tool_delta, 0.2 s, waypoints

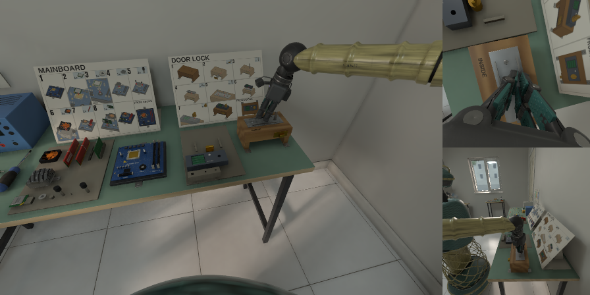R 169 433 661, -26 96 7, 29 1 96, 8. Camera 1343, 0 68 73, 100 0 0

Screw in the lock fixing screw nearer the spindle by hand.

R496510499477499582492
